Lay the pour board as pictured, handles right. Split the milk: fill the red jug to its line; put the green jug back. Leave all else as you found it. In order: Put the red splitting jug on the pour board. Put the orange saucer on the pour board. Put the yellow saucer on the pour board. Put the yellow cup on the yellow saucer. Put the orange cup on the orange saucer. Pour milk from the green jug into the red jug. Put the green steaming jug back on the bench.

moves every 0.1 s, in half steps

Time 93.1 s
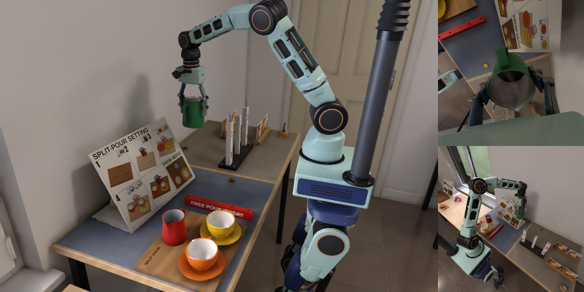C525 R473607569501600503409500541087e535512509

R528530600502486500500
R526542593502486500500
R523552589502486500500e477536553
R523558587502486500500e477540553
R522562585502488501500
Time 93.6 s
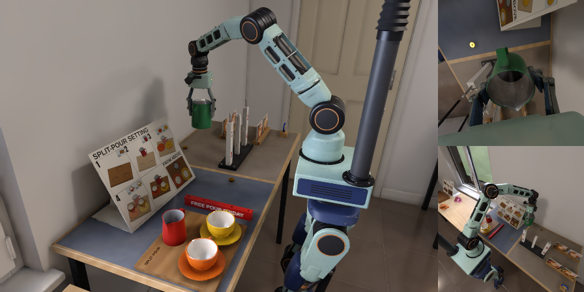C525 R479618592502600504404500529087e529521525

R524562585502488501500
R524562583502488500500
R522562583502486500500
R522564583502486501500
R522564585502488501500
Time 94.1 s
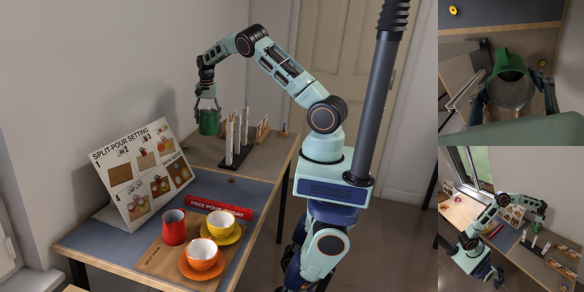C525 R486638617501600505401500516087e527535543

R522562585502488500500
R522564583502488500500e503578563
R522562583502488501500
R520558575502488501500
R518552570502488501500
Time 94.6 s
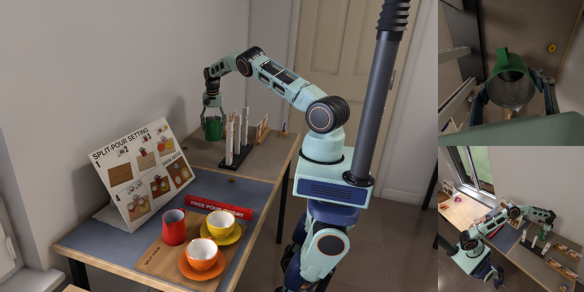C525 R491654637501600505400500506087e530557561

R512546553502492500500
R508538533502496500500
R502534516
R500530508502498501500
R499524502
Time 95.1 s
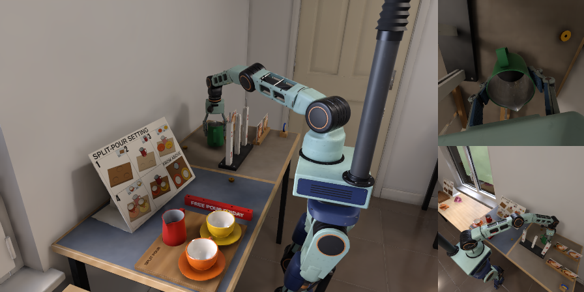C525 R494666648500600506400500500087e533572568

R500516498
R500506500
hold
hold
hold
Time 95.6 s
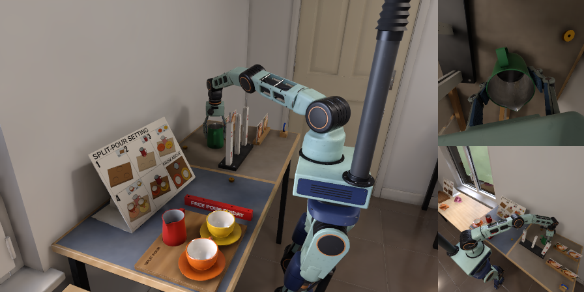C525 R494669648500600507400500500087e533573568

R500500498500500500535
hold
hold
hold
hold
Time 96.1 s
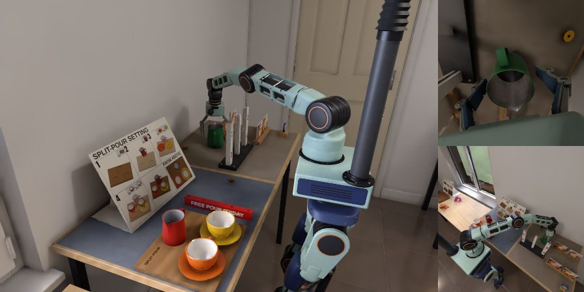C525 R494669648500600507400500500122e533573568

hold
R502488500
R501466498
R500440498
R499422496
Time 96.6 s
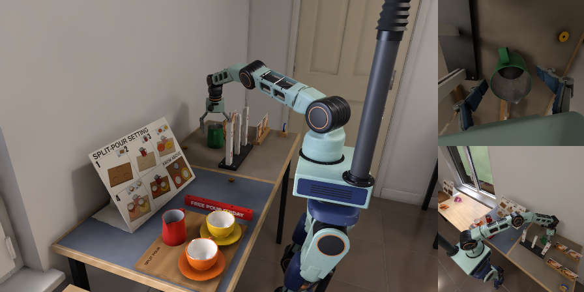C525 R494662647499600507400499500122e533568567

R501412496
R503408495
R501404496498502499500
R501400498
R502410500
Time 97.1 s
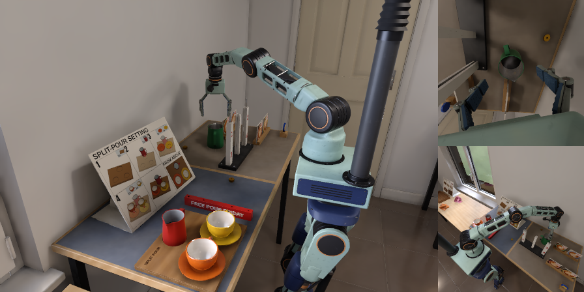C525 R494636647500600506400500500122e535556565

R502430500
R500462498
hold
R500498500500500500500
hold
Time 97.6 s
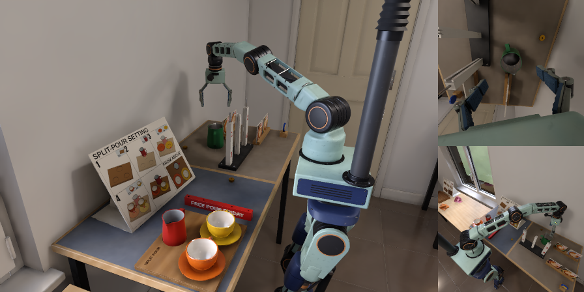C525 R494626647500600506400500500122e537554565

hold
hold
hold
hold
hold
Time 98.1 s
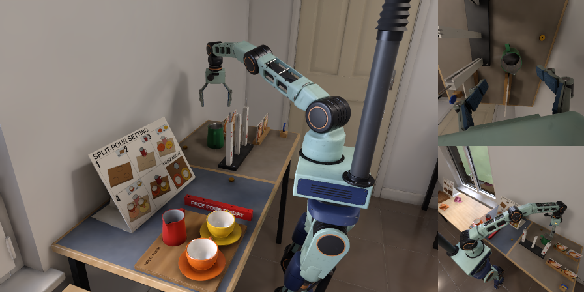C525 R494626647500600506400500500122e537554565

hold
hold
hold
hold
hold
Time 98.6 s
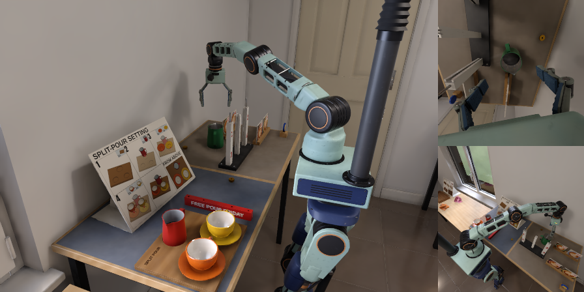C525 R494626647500600506400500500122e536554565

hold
hold
